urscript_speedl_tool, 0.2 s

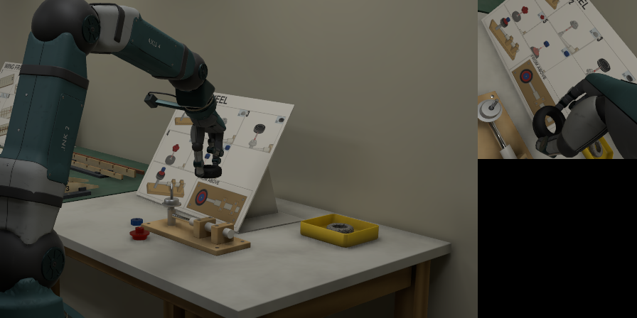R -58 320 1609, 0 100 0, 45 0 89, 31, tips 15 14 124, 15 77 125, 7 44 63. Base. Camera 1314, 0 18 98, 100 -2 0

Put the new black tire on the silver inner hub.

speedl(in_tool([0.145, -0.009, 0.000, 0.00, 0.00, -0.28]), a=5)
rq_move(211)
set_thumb([0.000, 0.000, 0.000])
set_index([0.000, 0.000, 0.000])
set_middle([0.000, 0.000, 0.000])
set_base([0.000, 0.000, 0.00])
